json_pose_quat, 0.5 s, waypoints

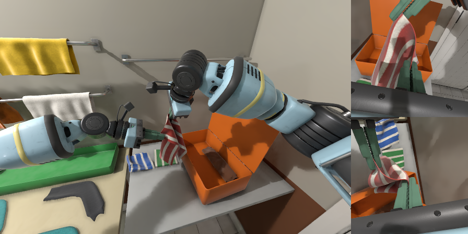R 598 -24 1140, 54 19 -82, 81 15 57, 2. L 556 21 1074, 17 -91 -37, -98 -18 -1, 2. Base. Head -5 29. Camera 200 -7 1349, 87 -7 -48, -8 -100 0
{"right": {"position": [0.598, -0.024, 1.140], "rotation": [0.155, 0.598, 0.743, 0.255], "gripper": 0.002}, "left": {"position": [0.556, 0.021, 1.074], "rotation": [0.356, 0.633, -0.532, 0.434], "gripper": 0.002}, "base": [0.000, 0.000, 0.000], "head": [-0.079, 0.502]}

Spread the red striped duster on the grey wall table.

{"right": {"position": [0.594, -0.023, 1.141], "rotation": [0.118, 0.600, 0.751, 0.249], "gripper": 0.000}, "left": {"position": [0.549, 0.040, 1.086], "rotation": [0.257, 0.673, -0.586, 0.372], "gripper": 0.006}}
